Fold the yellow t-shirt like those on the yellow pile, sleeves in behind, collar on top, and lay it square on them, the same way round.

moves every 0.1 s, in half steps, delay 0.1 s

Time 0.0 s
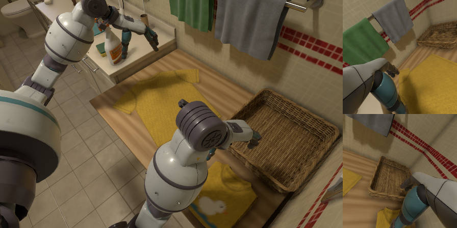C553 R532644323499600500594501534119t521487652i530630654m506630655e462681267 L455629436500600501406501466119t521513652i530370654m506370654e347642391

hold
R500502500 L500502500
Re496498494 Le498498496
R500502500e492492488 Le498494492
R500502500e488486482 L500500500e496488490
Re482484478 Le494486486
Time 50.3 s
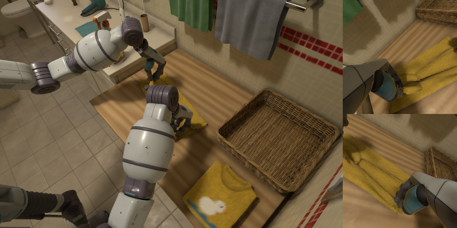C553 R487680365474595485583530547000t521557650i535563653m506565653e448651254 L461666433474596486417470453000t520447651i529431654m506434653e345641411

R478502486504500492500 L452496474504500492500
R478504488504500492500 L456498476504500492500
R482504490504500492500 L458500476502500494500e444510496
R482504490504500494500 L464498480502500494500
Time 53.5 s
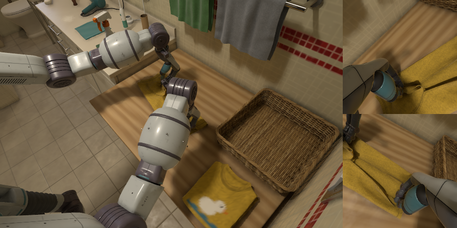C553 R493684369457587476576550543000t521557650i535563653m506565653e453646267 L476681442456587475424450458000t520447651i529431654m506434653e372630410

hold
hold
R506498500506500492500t504521490i494485493m500493496 L502498502506500490500t505476489i500519492m501506497
R510496500512500482500t502509496i495493497m500497498 L504494504512500480500t503488496i500511496m501502499
R508494498516500472500t501491502i496504500m500505501 L502494502516500472500t502505501i501499500m500494501
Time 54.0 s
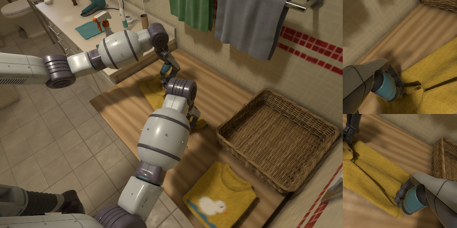C553 R495684369462590479578544544000t520557650i531566654m505565653e453647264 L477681442462590479422456456000t520447651i529431654m506434653e368632409

R502494500516500470500t501489503i499504501m500504502e490516452 L500492500518500470500t501507502i501498500m500495501
R500496500516500470500t502485503i500507501m500508502 L500498500518500470500t502512502i501495500m500492501
R498502500518500470500t501492502i500504501m500504501 L500500502518498470500t501509502i500497501m500497501
R500502500518500470500t500493500i500505500m500505500 L500502500516498468500t500507501i500495501m500496501
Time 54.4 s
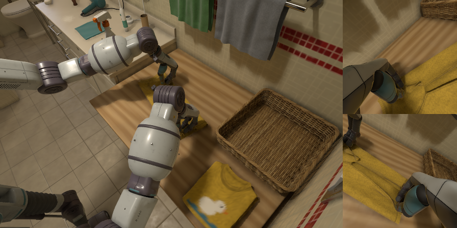C553 R496683369481598489585521548008t522544653i530572655m506572655e450650255 L478680443481598490415479452010t521457653i530427654m506427654e356639408

R500504500518500470500t500499500i499501500m500501500 L498504498518500468500t500501500i500499500m500499500
R500502500518500468500t500496500i500504500m500504500 L498504500518500468500t500503500i500496500m500496500
R498502498518500468500t500494500i500507500m500506500 L498504500518500470500t500506500i500493500m500493500
R496502498516500472500t500491500i500510500m500509500 L496504500516500470500t500509500i500490500m500491500
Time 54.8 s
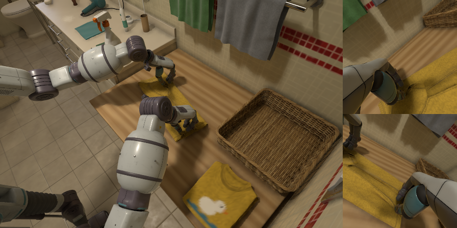C553 R497683370503600501587497549016t521540653i530576654m506576654e445654246 L479681443503600502413503451018t521461654i530423655m506423654e344646405

R496502498516500474500t500492500i500509500m500508500 L496506498516500472500m500493500
R498504500514500476500i500505500 L498506500514500476500i500496500
R500504500512500480500 L504504502510500482500
R506502504e498500488 L512502508506500488500e492504496
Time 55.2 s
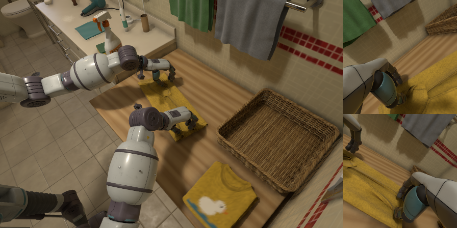C553 R497683370519598511585478548031t521532653i530584654m506584654e440657240 L479681444519598511415522452031t521468654i530416655m506416654e335650401

R512504506 L520502510
R518504510 L522502514
R518506510500500500500 L524502514
R518502510 L522502514
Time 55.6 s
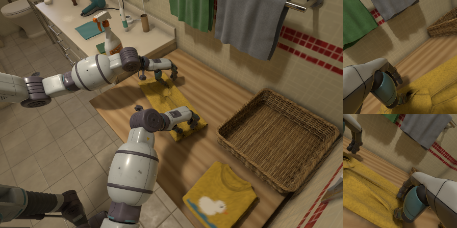C553 R501684372521597512585476547032t521532653i530584654m506584654e441656241 L483681446521597512415524452032t521468654i530416655m506416654e338649401

R516500510 L522500512
R516498510 L524498514
R518498510 L526498514
R520496510 L524498512
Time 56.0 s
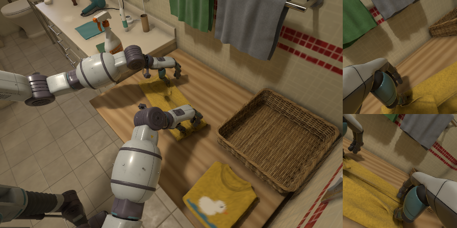C553 R504684374521597512585476547032t521532653i530584654m506584654e443655243 L488681449521597512415524452032t521468654i530416655m506416654e343648402

R518494510 L522494512
R516486510500498502500 L518488512500500502500
R514480508498500504500 L516480510498500504500
R512470506496500506500 L516468508496500506500
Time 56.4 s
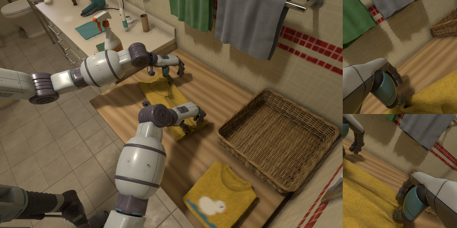C553 R507681376519597511585478548032t521532653i530584654m506584654e445654246 L492679451520597511415523452032t521468654i530416655m506416654e348646403

R508464504496500508500 L512464506496500508500
R502460504496500508500 L502464504496500508500
R494460504494500510500e522486518 L494466502494500510500
R484456502492500512500e522484522 L486462502494500512500
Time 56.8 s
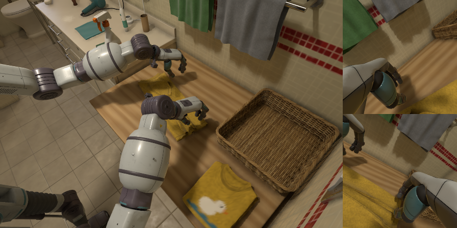C553 R507674376514599508586484549032t521532653i530584654m506584654e449651249 L493672452514599508414517452032t521468654i530416655m506416654e352642406

R482448502492500512500e522482528 L486454504492500514500
R480444504492500514500e520484532 L484452504492500514500
R480448504490500516500 L486454502490500514500
R482454504492500514500 L486460502492500514500
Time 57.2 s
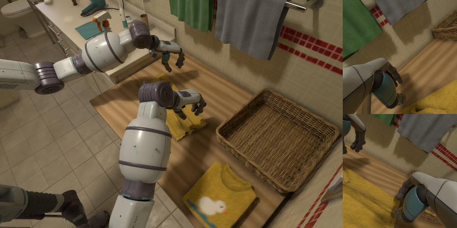C553 R503664377505600503587495549032t521532653i530584654m506584654e453648255 L489664452505600503413506451032t521468654i530416655m506416654e355638411

R488460502494500510500 L490464502494500510500
R494478500496500506500 L494480502496500508500
hold
R500498502
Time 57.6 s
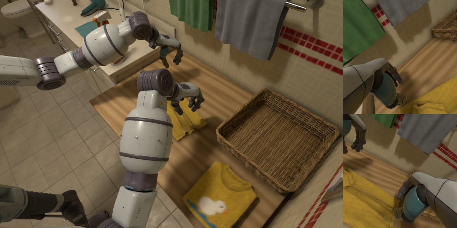C553 R501659377500600500587500549032t521532653i530584654m506584654e455647258 L487659452500600500413500451032t521468654i530416655m506416654e357635413

hold
hold
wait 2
L498498500
hold
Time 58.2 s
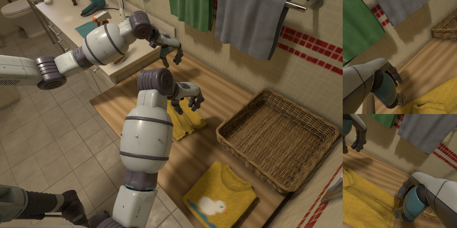C553 R501659377500600500587500549032t521532653i530584654m506584654e455647259 L487659452500600500413500451032t521468654i530416655m506416654e357635413

hold
hold
R498504502500504500500t500498500i500501500m500501500 L494502496500506500500
R498506506500508500500 L488504492500510498500
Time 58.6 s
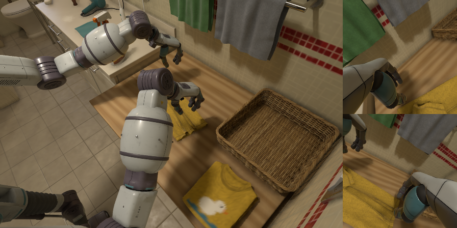C553 R501659377500600500587500548032t521532653i530584654m506584654e455647259 L487658452500600500412500452032t521468654i530416655m506416654e357635413

R496508510500512500500t500495500i500505500m500505500 L482506490500514498500t500504500i500496500m500496500
R496510512500512500500t500499500i500502500m500502500 L480506488500516498500t500501500i499500500m500499500
R496512512500514498500t500496500i500504500m500504500 L478506488500518498500t500504500i500497500m500497500
R494516514500516498500t500499500i500501500m500501500 L476512484500518498500t500501500i500500499m499500500
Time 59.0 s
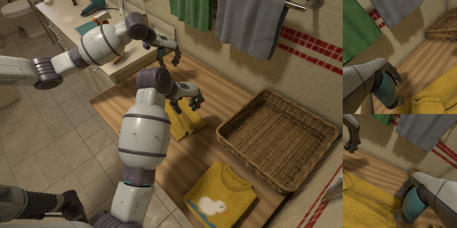C553 R500661379500600500591500541038t521529653i530588654m506588655e452648263 L483660450501600501408501461036t521470654i529414655m506414654e351636414

R496518514500518498500t500495500i500504500m500504500 L476516486500520498500t500504500i500496500m500496500
R496520512500518498500t500499500i500501500m500501500 L476516486500522498500t500501500i500499500m500499500
R496522512500518498500t501496500i500504500m500504500 L474520486498524500500t500504500i500496501m500496500
R494524512500520500500t501499500i500501500m500501500 L474524484498524498500t500501500i500499500m500499500
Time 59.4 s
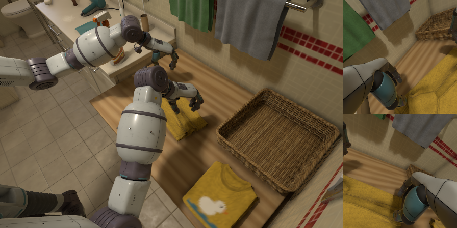C553 R500665382501600500596499529045t521526653i530591655m505591655e449650267 L478663447502600501403502476041t521473654i530411655m506411655e344637415

R496526512500520500500t500495500i500504500m500504500 L476524486498524498500t500504500i500496500m500496500
R496528510498520498500t500499500i500501500m500501500 L476526486500524498500t500501500i500500499m501500500
R498530508498518498500t500496500i500504500m500504500e486504518 L476526488500526498500t500504500i500497500m500497500
R496530508500518498500t500499500i500501500m500501500e486504514 L478528486498526498500t500501500i500499500m500499500
